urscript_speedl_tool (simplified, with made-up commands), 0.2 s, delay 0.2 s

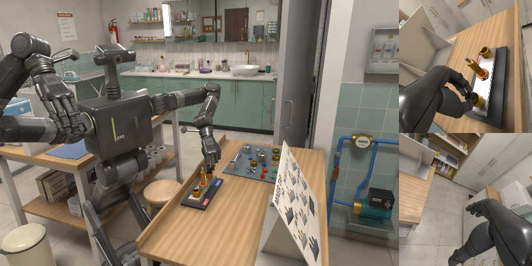R -367 238 699, 0 100 0, 72 0 -69, 96, tips 15 -12 123, 21 106 124, 4 106 125, -13 107 122, -28 104 102. L 20 613 1099, 3 100 -7, -25 8 96, 15, tips 16 -32 124, 24 -62 125, 6 -61 125, -10 -41 61, -22 -40 55. Base. Camera 703, -1 37 93, 100 4 0

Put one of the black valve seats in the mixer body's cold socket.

right: speedl(in_tool([0.000, 0.000, 0.000, 0.00, 0.00, 0.00]), a=5)
right: rq_move(0)
right: set_thumb([0.000, 0.000, 0.000])
right: set_index([0.000, 0.000, 0.000])
right: set_middle([0.000, 0.000, 0.000])
right: set_ring([0.000, 0.000, 0.000])
right: set_little([0.000, 0.000, 0.000])
left: speedl(in_tool([-0.002, 0.002, 0.024, 0.00, 0.00, 0.00]), a=5)
left: rq_move(224)
left: set_thumb([0.000, 0.007, 0.005])
left: set_index([0.004, -0.009, 0.006])
left: set_middle([0.000, 0.000, 0.000])
left: set_ring([0.000, 0.001, 0.006])
left: set_little([0.000, 0.000, 0.000])
set_base([0.000, 0.000, 0.00])
